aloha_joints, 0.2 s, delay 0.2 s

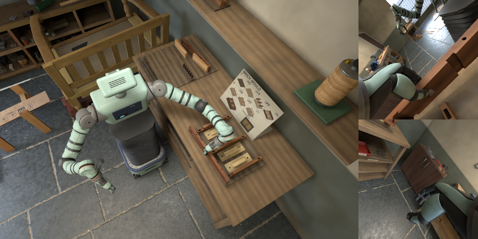R joints 34 51 3 127 97 -119 60, 475 -272 144, 0 0 -100, 94 34 0, 32, tips 13 17 104, 18 62 105, 3 62 105. L joints 56 56 -13 70 140 -124 -27, 556 340 126, 2 -2 -100, -4 100 -2, 15, tips 14 -24 105, 18 -51 106, 4 -52 105. Torso joints 191. Base. Camera 899 -51 1388, -44 23 -87, 47 88 0
[0.976, 0.985, -0.229, 1.218, 2.436, -2.169, -0.479, 0.18, 0.014, -0.024, 0.105, 0.018, -0.051, 0.106, 0.004, -0.052, 0.105, 0.585, 0.892, 0.048, 2.211, 1.693, -2.083, 1.052, 0.40, 0.013, 0.017, 0.104, 0.018, 0.062, 0.105, 0.003, 0.062, 0.105, 0.191, 0.000, 0.000, 0.000]

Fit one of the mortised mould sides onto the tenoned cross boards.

[0.932, 0.948, -0.216, 1.175, 2.380, -2.143, -0.552, 0.00, 0.016, -0.044, 0.099, 0.017, -0.035, 0.100, 0.004, -0.047, 0.103, 0.584, 0.893, 0.049, 2.212, 1.693, -2.082, 1.052, 0.40, 0.013, 0.017, 0.104, 0.019, 0.063, 0.105, 0.003, 0.062, 0.105, 0.191, 0.000, 0.000, 0.000]
